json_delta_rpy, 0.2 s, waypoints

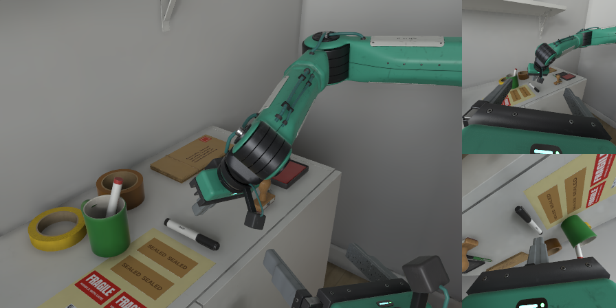R 721 -214 92, 46 -40 -79, 83 51 23, 0. L 599 80 225, 27 -96 -7, -94 -24 -23, 110. Camera 753 445 582, -12 -86 -49, -99 13 1

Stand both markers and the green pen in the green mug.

{"right": {"position": {"x": 0.0, "y": 0.4, "z": -1.1}, "rotation": {"roll": -0.5, "pitch": 0.1, "yaw": 0.5}, "grip": 0.15}, "left": {"position": {"x": 0.1, "y": 0.4, "z": -0.2}}}
